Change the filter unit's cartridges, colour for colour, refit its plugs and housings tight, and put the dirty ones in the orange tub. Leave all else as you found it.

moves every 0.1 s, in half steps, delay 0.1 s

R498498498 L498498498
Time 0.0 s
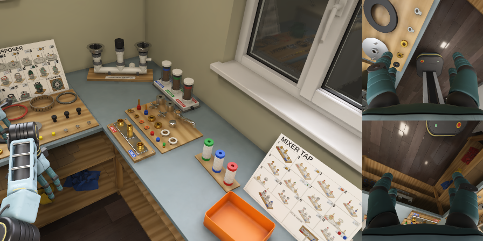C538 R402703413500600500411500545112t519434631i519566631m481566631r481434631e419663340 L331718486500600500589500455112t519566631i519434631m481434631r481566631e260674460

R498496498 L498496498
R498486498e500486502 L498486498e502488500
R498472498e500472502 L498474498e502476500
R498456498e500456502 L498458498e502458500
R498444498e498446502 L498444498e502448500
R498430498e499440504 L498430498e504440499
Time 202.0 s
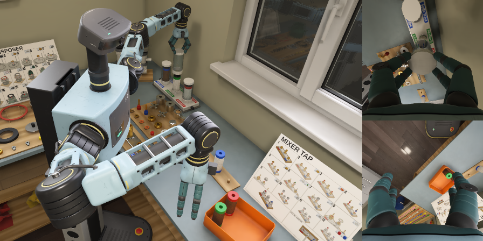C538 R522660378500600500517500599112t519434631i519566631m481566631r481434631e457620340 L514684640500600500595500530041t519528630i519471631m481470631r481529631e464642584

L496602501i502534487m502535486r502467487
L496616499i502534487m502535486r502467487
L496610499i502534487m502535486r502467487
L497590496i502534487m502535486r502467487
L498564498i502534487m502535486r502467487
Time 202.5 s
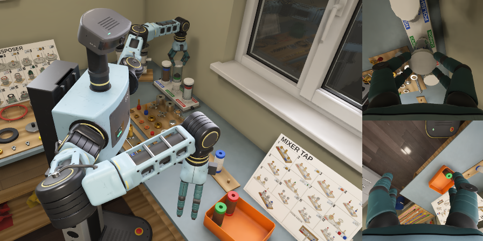C538 R522660378500600500517500599112t519434631i519566631m481566631r481434631e457620340 L514703641500600500595500530041t519528630i519471631m481470631r481529631e462645584

L497544496i502534487m502535486r502467487
L498532498i502534487m502535486r502467487
L496526499i502534487m502535486r502467487
L498520498i502534487m502535486r502467487
Li502534487m502535486r502467487
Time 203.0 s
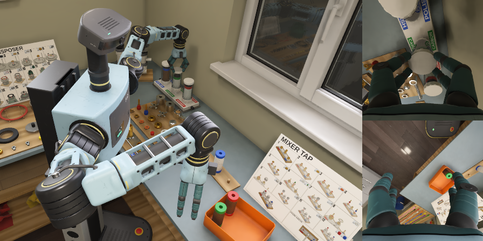C538 R522660378500600500517500599112t519434631i519566631m481566631r481434631e457620340 L514714641500600500595500530041t519528630i519471631m481470631r481529631e463646584

Li502534487m502535487r502467487
Li502533487m502535486r502467487
Li502533487m502535486r502467487
Li502533487m502535486r502467487
Li502534487m502535486r502467487
L498502500500508500500i502533487m502535486r502467487
L498502500500524500500i502533487m502535486r502467487
L498504498500554498500i502533487m502535486r503467487
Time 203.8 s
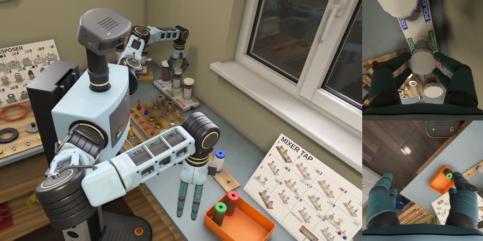C538 R522660378500600500517500599112t519434631i519566631m481566631r481434631e457620340 L514715641500600500596500530041t519528630i519471631m481470631r481529631e464647584

L498504498500590498500i503534487m503535486r503467487
L498504498500618498500i503534487m503535486r503467487
L498504498500634500500i503533487m503535486r503467487
L498504498500642500500i503533487m503535486r503467487
L498504498500644500500i503533487m503535486r503467487
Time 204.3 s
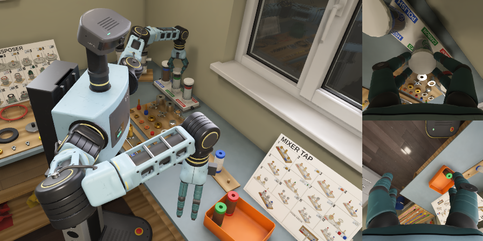C538 R522660378500600500517500599112t519434631i519566631m481566631r481434631e457620340 L514715640500600500596500473041t519528630i519471630m481470631r481529631e464647584

L498504498500646500500i503534487m503535486r503467487e496510501
L498504498500646500500i503534487m503535486r503467487
L498504498500646500500i503534487m503535486r503467487
L498504498500646500500i503534487m503535486r503467487
L498504498500646500500i503534487m503535486r503467487
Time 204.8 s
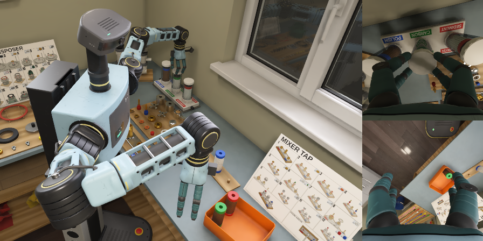C538 R522660378500600500517500599112t519434631i519566631m481566631r481434631e457620340 L514715640500600500532500405041t519528630i519471631m481470631r481529631e463648584

L498504498500646500500i503534487m503535486r503467487
L498504498498646500500t499480494i503534487m503535486r503467487
L498504498498646500500i503534487m503535486r503467487
L498504498500646500500i503534487m503535486r503467487
L498504498500646500500i503534487m503535486r503467487
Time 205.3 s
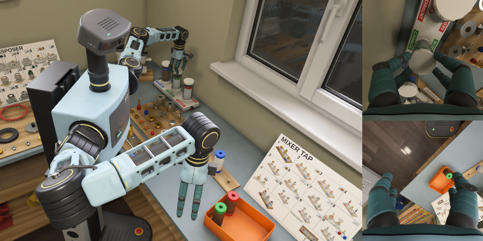C538 R522660378500600500517500599112t519434631i519566631m481566631r481434631e458620340 L514715640500600500447500415041t519528630i519471631m481470631r481529631e463648584

L498504498500646500500i503534487m503535487r503467487
L500504498500646500500i503534487m503535487r503467487
L500504498500646500500i503534487m503535486r503467487
L500504498500646500500i503534487m503535486r503467486
L500504498500646500500i503533487m503535486r503467487
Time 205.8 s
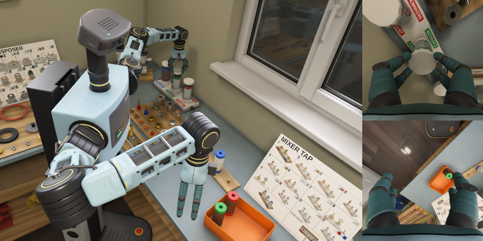C538 R522660378500600500517500599112t519434631i519566631m481566631r481434631e458620340 L514715640501600500400501506041t519528630i519471631m481470631r481529631e463648584

L500504498500646500500i503533487m503535486r503467487
L500504498500646500500i503533487m503535486r503467487
L500504498500646500500i503533487m503535486r503466487
L499504496500646500500i503533487m503535486r503466487
L499504496500646500500i503533487m503535486r503466486e496510501
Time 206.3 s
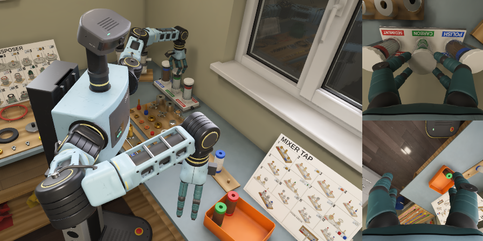C538 R522660378500600500517500599112t519434631i519566631m481566631r481434631e458620340 L514715640500600500449500586041t519528630i519471630m481470631r481529631e463649584

L499504496502636500500i503533487m503535486r503466486
L499504496500620500500i503533487m503535486r503466486
L499504496500592500500t499489497i502518495m502519495r502482495
L499504496500560500500t500499500i500499500m500499500r500499500
L500504498500520500500t500502500i500498500m500498500r500502500
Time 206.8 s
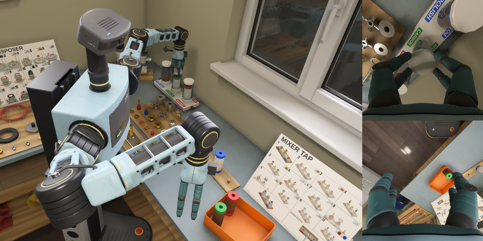C538 R522660378500600500517500599112t519434631i519566631m481566631r481434631e458620340 L514715640500600500533500594042t519529630i519471630m481471631r481529631e463650584

L500504498500482500500t500503500i500496500m500496500r500503500
L500504498500442500500t500507500i500492500m500493500r500507500
L500502498500406500500t499508500i500492500m500492500r500507500
L498498498500380500500t499506501i500494501m500495501
L495496497500366500500t499502501i500498501m500498500r500502500
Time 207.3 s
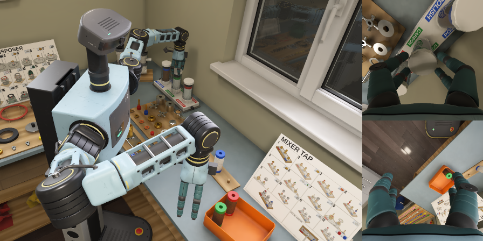C538 R523660378500600500517500599112t519434631i519566631m481566631r481434631e457620340 L514716640500600500520500598056t519536630i519464630m481464631r481536631e463650584

L495498497500360500500
L498498498500356500500t500499500
L498500498500356500500
L498500500500356500500
L498500498500356500500
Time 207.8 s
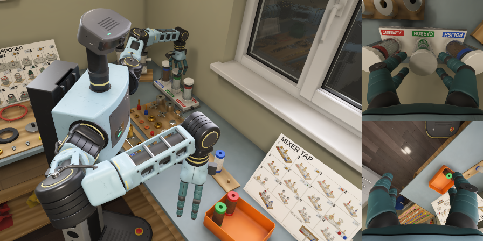C538 R522660378500600500517500599112t519434631i519566631m481566631r481434631e457620340 L514716640500600500433500574060t518538631i519462631m481462631r481538631e463649584

L498498498500356500500
L498498498500356500500
L498498498500358498500
L498500498500358498500e498506502
L498500498500356500500
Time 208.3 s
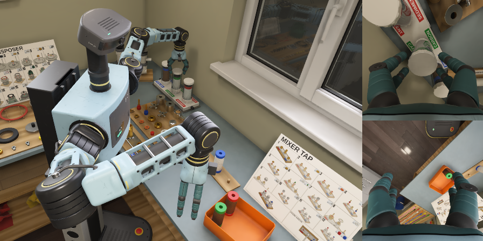C538 R522660378500600500517500599112t519434631i519566631m481566631r481434631e457620340 L514716640500600500401500486060t518538631i519462631m481462631r481538631e463648584

L498498498500356500500
L498498498500356500500
L498498498500356500500
L498500498500356500500
L498500498500356500500
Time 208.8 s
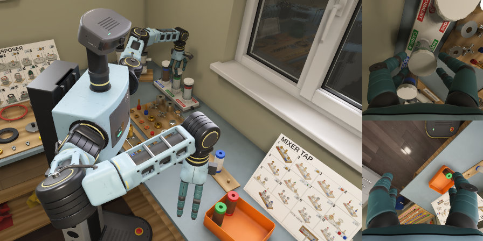C538 R522660378500600500517500599112t519434631i519566631m481566631r481434631e457620340 L514717640500600500456500410060t518538631i519462631m481462631r481538631e463649584

L498500498500358500500
L498498498500358500500
L498498498500356500500
L498498498500366500500
L498498498500382500500
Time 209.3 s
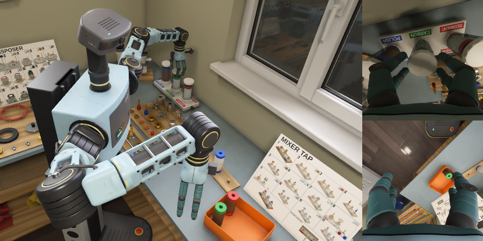C538 R522660378500600500517500599112t519434631i519566631m481566631r481434631e457620340 L514717640500600499541500409060t518538631i519462631m481462631r481538631e463648584

L498500498500412500500t500488500i500512500m500512500r500488500
hold
Lt500488500i500512499m500512500r500488500
Lt500497499i500506498m500505499r500495499
L498498498t500488496i500520494m500519495r500482495
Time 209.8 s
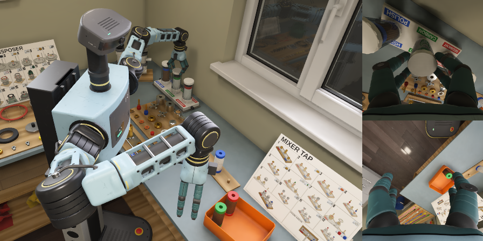C538 R522660378500600500517500599112t519434631i519566631m481566631r481434631e457620340 L514717640500600499588500453046t518531631i519468632m481469631r481531631e464647584

Lt500479493i500533488m500532488r500470489
Lt500477492i500536486m500535486r500467487
Lt500478493m500534487
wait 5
L498494498502514500500
L498496498502536500500
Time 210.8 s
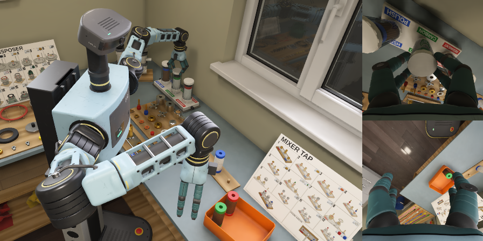C538 R522660378500600500517500599112t519434631i519566631m481566631r481434631e457620340 L514717640500600499589500454043t519529630i519470631m481470631r481529631e464647584

L498496498502572500500
L498496498500604498500
L498496500500628498500
L498496500500638500500
L500496498500642500500
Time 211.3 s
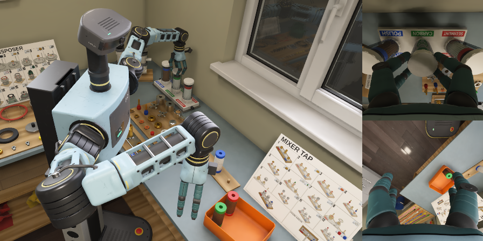C538 R522660378500600500517500599112t519434631i519566631m481566631r481434631e457620340 L514717640500600500549500413043t519529630i519470631m481471631r481529631e463647584

L500496498500644500500
L500496498500644498500e498510502
L500496498500644498500
L500496498500644498500
L500496498500644500500
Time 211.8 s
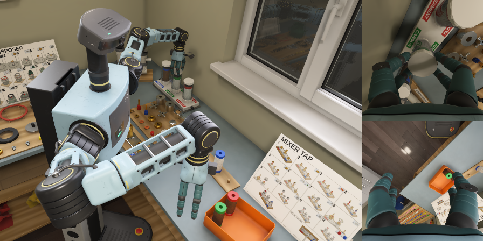C538 R522660378500600500517500599112t519434631i519566631m481566631r481434631e457620340 L513717640500600500456500410043t519529630i519470631m481471631r481529631e463648584

L500496498500646500500
L500496498500646500500
L500496498500644498500
L499496496500644498500
L499496496500644500500
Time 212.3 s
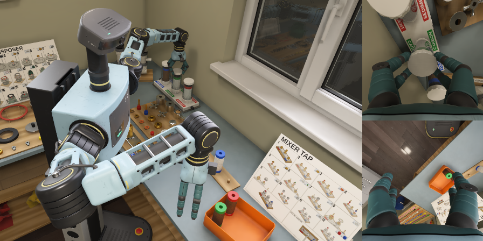C538 R522660378500600500517500599112t519434631i519566631m481566631r481434631e457620340 L514717641500600500403500477043t519529630i519470631m481471631r481529631e463649584

L499496496500644500500
L499496496500644500500
L499496496500644500500
L499496496500644500500
L497496496500644500500
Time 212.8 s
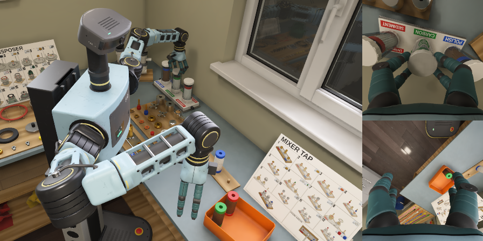C538 R522660378500600500517500599112t519434631i519566631m481566631r481434631e457620340 L514718641500600500433500575043t519529630i519470631m481471631r481529631e463649584

L497496496500644500500
L497496496500642500500
L497496496500628500500
L497496496500608500500t499484496i501527492m501526492r501475492e498508500
L498496498500574500500t500494499i500510498m500509498r500491498
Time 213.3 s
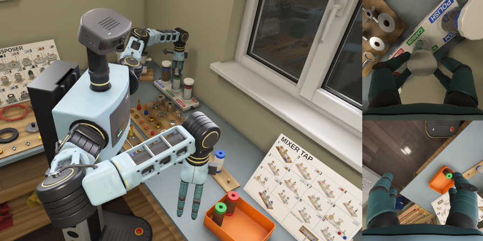C538 R522660378500600500517500599112t519434631i519566631m481566631r481434631e457620340 L514718640500600500521500598043t519529630i519470631m481471631r481529631e463649584

Lt500501500i500499500m500499500r500501500
L498496498500498500500t500503500i500497500m500497500r500503500
L498496498500462500500t500505500i500495500m500495500r500505500
L498496498500420500500t500508500i500493500m500493500r500508500
L498498498500390500500i500495500
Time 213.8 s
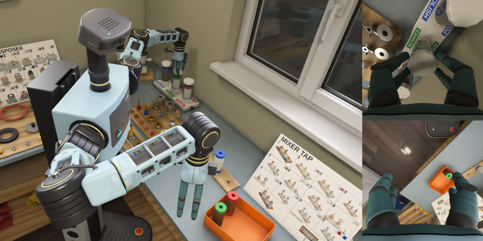C538 R522660378500600500517500599112t519434631i519566631m481566631r481434631e457620340 L514717640500600500533500594052t519533630i519466631m481466631r481533631e463650584

L498498498500370500500t499503500r500504500
L498498498500360500500t499501501m500499500
L498498498500356500500
L498498498500356500500
L498498498500356500500
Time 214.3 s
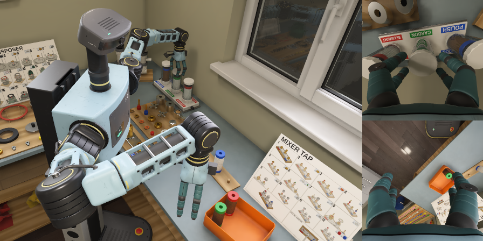C538 R522660378500600500517500599112t519434631i519566631m481566631r481434631e457620340 L514717640500600500456500590061t518538631i519462631m481462631r481538631e463649584

L498498498500356500500
L498498498500354500500
L498498498500354500500
L498498498500356500500
L498498498500356500500e498502498
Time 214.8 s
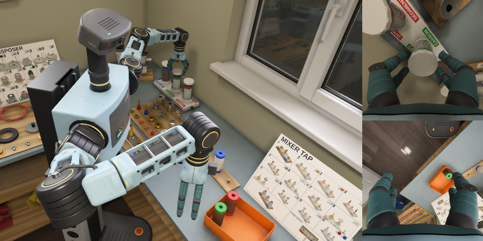C538 R522660378500600500517500599112t519434631i519566631m481566631r481434631e457620340 L514717640500600500401500513061t518539631i519462631m481462631r481538631e463649584

L498498498500356500500
L498498498500356500500
L498498498500356500500
L498498498500356500500
L498498498500354498500
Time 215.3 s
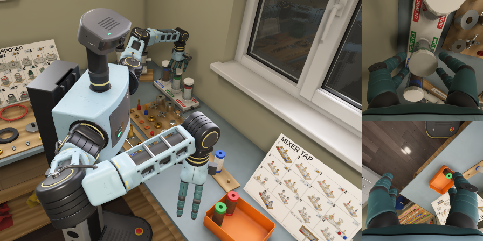C538 R522660378500600500517500599112t519434631i519566631m481566631r481434631e457620340 L514717640500600500434500425061t518539631i519462631m481462631r481538631e464649584

L498498498500354500500
L498496498500354500500
L498498498500356500500
L498498498500356500500
L498498498502358500500
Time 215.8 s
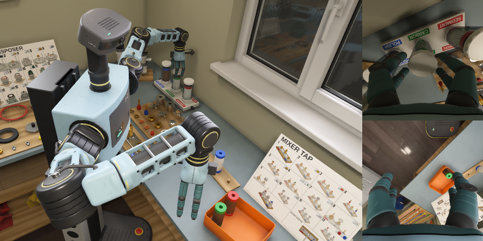C538 R522660378500600500517500599112t519434631i519566631m481566631r481434631e457620340 L514717640500600499535500407061t518539631i519462631m481462631r481538631e464648584

L498498498500372500500e498504500
L498498498500394500500t500494500i500506500m500506500r500494500
L498498498500430500500t500488500i500512500m500512500r500488500
Lt500488500i500512500m500512500r500488500
Lt500495500i500505500m500504500r500496500
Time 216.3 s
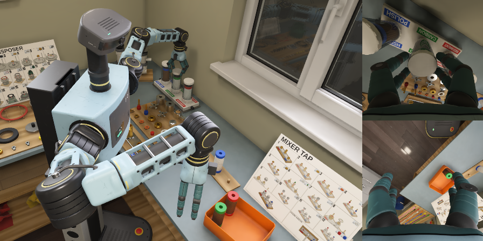C538 R522660378500600500517500599112t519434631i519566631m481566631r481434631e457620340 L514717641500600500589500455047t518531632i519468631m481468631r481532631e464648584

Lt500493498i500513497m500513497r500487497
Lt500484495i500527492m500527492r500474492
Lt500477492i500536486m500537486r500465487
Lm500535486
Lr500466487
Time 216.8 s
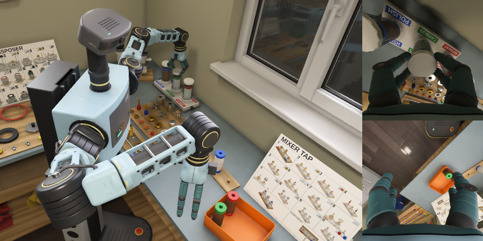C538 R522660378500600500517500599112t519434631i519566631m481566631r481434631e457620340 L514718640500600500591500458042t519529631i519470631m481470631r481530631e464648584

L498496498500504500500t500479493
L498496498500516500500
L498496498500536500500
L498496498502572498500
L498496498502606498500
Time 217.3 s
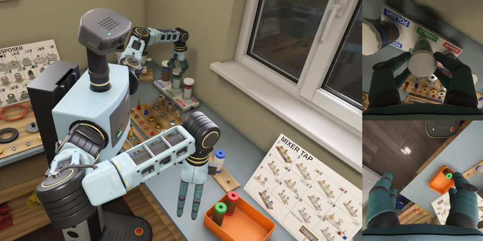C538 R522660378500600500517500599112t519434631i519566631m481566631r481434631e457620340 L514718640499600499586500448042t519528630i519470631m481471631r481529631e464648584

L498496498502628498500
L498498498500640500500
L498498498500644500500
L498498498500646500500
L498498498500646498500
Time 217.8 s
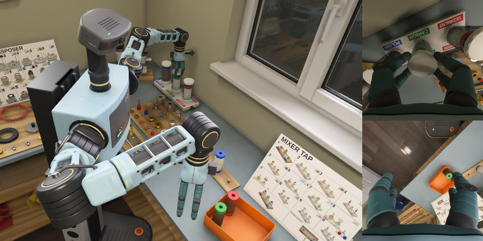C538 R522660378500600500517500599112t519434631i519566631m481566631r481434631e457620340 L514718640500600500525500403042t519528630i519470631m481471631r481529631e464648584

L498496498500646498500
L498496498500646498500
L498498498500644500500
L498498498500644500500
L500498498500646500500
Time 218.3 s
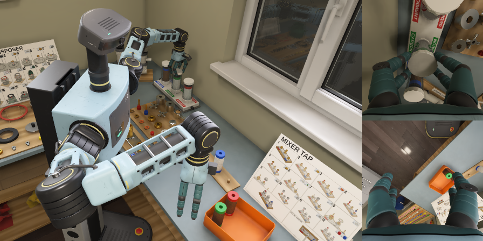C538 R522660378500600500517500599112t519434631i519566631m481566631r481434631e457620340 L514718640500600500433500426042t519528630i519471631m481471631r481529631e463648584

L500498498500646500500
L500496498500646500500
L500496498500646500500
L500498498500646500500e498508500
L500498498500646500500
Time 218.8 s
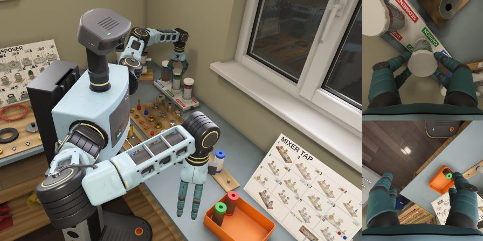C538 R522660378500600500517500599112t519434631i519566631m481566631r481434631e458620340 L514718640500600500403500525042t519528630i519471631m481471631r481529631e463648584

L498498498500646500500
L498496498500646500500
L500498498500646500500
L500498498500646500500i501534486m501534486r501466486
L500498498500642500500i501534486m501534486r501466486
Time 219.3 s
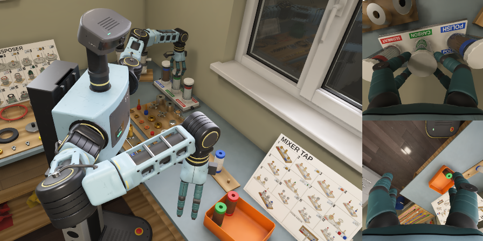C538 R522660378500600500517500599112t519434631i519566631m481566631r481434631e458620340 L514718640500600500468500595042t519528630i519471631m481471631r481529631e463650584

L500496498500628500500i501534486m501534486r501466486
L500496498500608500500t499484495i501527491m501526491r501474491
L500496498500574500500t500495499i500509498m500509498r500491498
Lt500501500i500499500m500499500r500501500
L497496496500498500500t500503500i500497500m500497500r500503500
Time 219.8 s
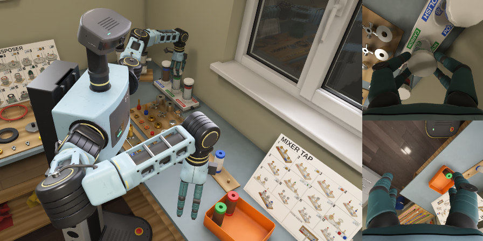C538 R522660378500600500517500599112t519434631i519566631m481566631r481434631e457620340 L514718641500600499541500591044t519529630i519469631m481470631r481530631e463650584

L497496496500462500500t500505500i500496500m500496500r500505500
L497498496500420500500t499509500i500493500m500492500r500508500
L498498498500388500500t499508500m500494500
L498498498500366500500t499504500i500496500r500504500
L498498500500358500500i500499500m500499500e500502500
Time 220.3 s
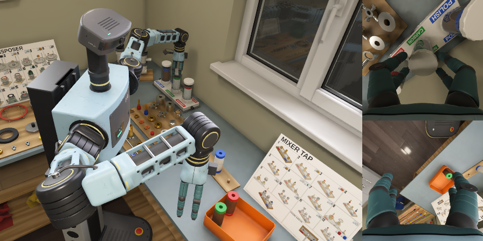C538 R522660378500600500517500599112t519434631i519566631m481566631r481434631e457620340 L514718640500600500503500600060t519539631i519462631m481463631r481538631e463649584

L498498498500354500500
L498498498500354500500
L498498498500354500500
L498498498500354500500
L498498498500354500500
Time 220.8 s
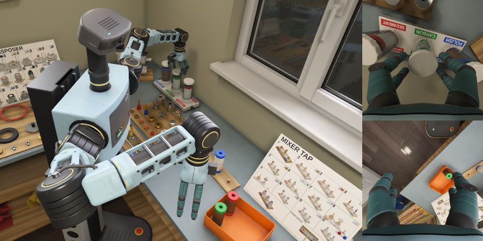C538 R522660378500600500517500599112t519434631i519566631m481566631r481434631e457620340 L514718640500600500418500558061t518539631i519462631m481462631r481538631e463649584

L498498498500354500500
L498498498500354500500
L498498498500354500500
L498498498500354500500e500504500
L498498498500352498500
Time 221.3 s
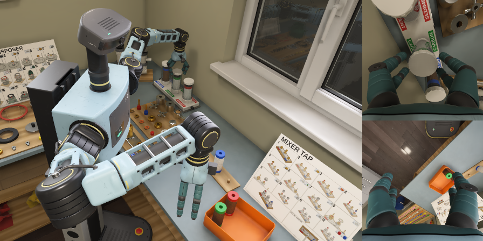C538 R522660378500600500517500599112t519434631i519566631m481566631r481434631e457620340 L514718640500600500407500463061t518539631i519462631m481462631r481538631e463648584

L498498498500352498500
L496498499500352500500
L498498498500354500500
L498498498500354500500
L498498498500354500500
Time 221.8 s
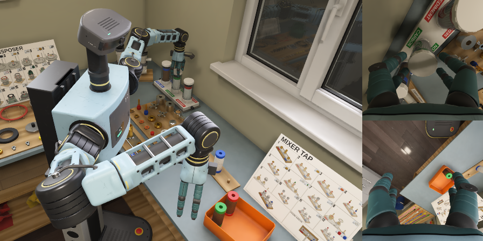C538 R522660378500600500517500599112t519434631i519566631m481566631r481434631e457620340 L514718640500600500481500402061t518539631i519462631m481462631r481538631e463649584

L498498498500354500500
L498498498500354500500
L498498498500356500500
L498498498500370500500
L498498498500392500500t500494500i500506500m500506500r500494500
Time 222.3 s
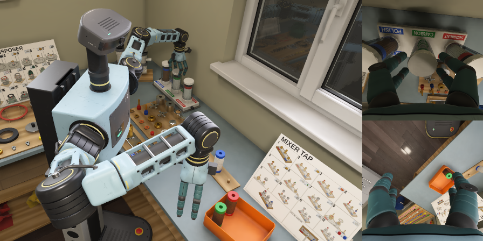C538 R522660378500600500517500599112t519434631i519566631m481566631r481434631e457620340 L514718640500600500565500424061t518539631i519462631m481462631r481538631e464648584

L498498498500430500500t500488500i500512500m500512500r500488500
Lt500488500i500512500m500512500r500488500
Li500508500m500507500r500492500
Lt500495499i500509498m500509498r500492498
L498498498t500486496i500524493m500523493r500478494
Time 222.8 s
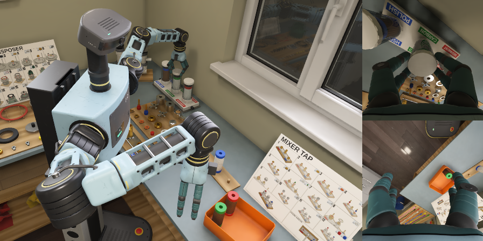C538 R522660378500600500517500599112t519434631i519566631m481566631r481434631e457620340 L514718640500600499593500463046t518530631i519468632m481469631r481531631e464647584

Lt500478493i500536486m500536486r500466487
Lt500478493r500466487
hold
L498496498502502500500
L498496498502514500500
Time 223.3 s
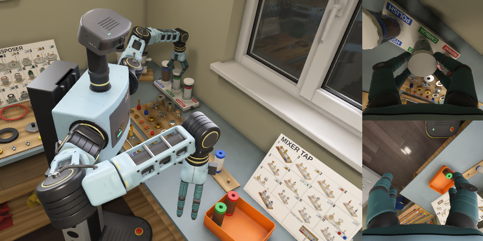C538 R522660378500600500517500599112t519434631i519566631m481566631r481434631e457620340 L514718640500600499593500463042t519529630i519470631m481471631r481529631e464647584

L498496498502534500500
L498496498500568500500
L498496498500600500500
L498498498500624498500
L498498498500634498500
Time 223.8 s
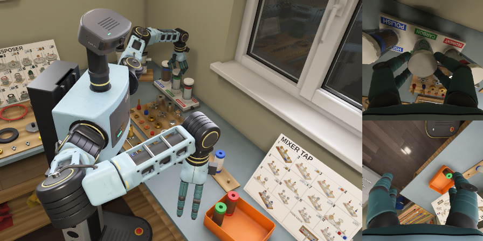C538 R522660378500600500517500599112t519434631i519566631m481566631r481434631e457620340 L514718640500600500572500431042t519529630i519470631m481471631r481529631e464647584

L498498498500638498500e496510501
L498498498500638500500
L500498498500638500500
L500496498500638500500
L498498498500638498500
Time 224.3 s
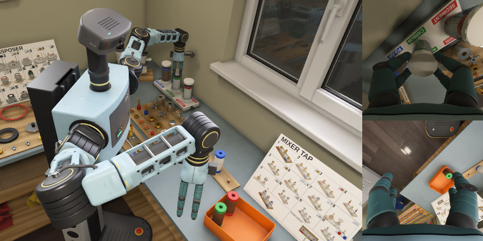C538 R522660378500600500517500599112t519434631i519566631m481566631r481434631e457620340 L514718640500600500488500401042t519529630i519470631m481471631r481529631e464649584

L498498498500640498500
L498498498500640498500
L500498498500640500500
L500498498500638500500
L500498498500638500500
